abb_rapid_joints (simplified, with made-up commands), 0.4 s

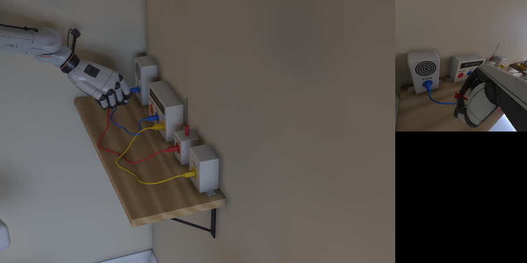R joints -14 -1 116 -69 57 103, 637 4 47, 38 7 -92, 39 -91 10, 0, tips 24 50 154, 26 79 157, 10 64 89, -14 61 80, -32 59 72. Torso joints 308. Base. Camera -364 -1525 1050, 56 64 -52, 76 -65 1
MoveAbsJ [-13.7,-1.3,116.1,-69.4,57.2,103.2], v10, fine, tool0;
g_MoveTo 0.0;
Set_thumb [24.0,50.2,154.4];
Set_index [25.9,78.7,157.0];
Set_middle [9.5,63.9,89.4];
Set_ring [-14.1,60.8,79.6];
Set_little [-31.6,58.9,72.1];
Set_torso [308.2];
Set_base [0.0,0.0,0.0];

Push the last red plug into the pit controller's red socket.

MoveAbsJ [-16.6,6.6,108.0,-76.0,76.7,109.3], v100, fine, tool0;
g_MoveTo 0.5;
Set_thumb [26.2,65.5,147.3];
Set_index [28.9,62.7,147.9];
Set_middle [9.5,63.8,90.0];
Set_ring [-14.3,61.3,79.8];
Set_little [-30.9,58.9,72.5];
Set_base [0.1,-0.1,0.0];
